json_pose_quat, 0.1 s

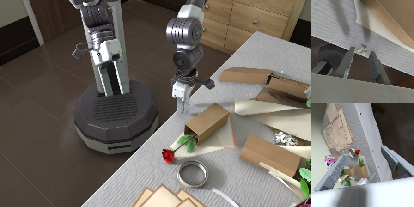R 636 53 179, 63 13 -77, -65 -45 -61, 104. L 585 278 15, 0 0 -100, 81 -59 0, 41. Camera 1222 85 704, -70 10 -71, 15 99 -1
{"right": {"position": [0.636, 0.053, 0.179], "rotation": [0.228, -0.812, 0.472, -0.255], "gripper": 0.104}, "left": {"position": [0.585, 0.278, 0.015], "rotation": [0.001, 0.892, 0.453, 0.000], "gripper": 0.041}}

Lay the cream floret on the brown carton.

{"right": {"position": [0.635, 0.053, 0.179]}, "left": {"position": [0.585, 0.277, 0.009]}}
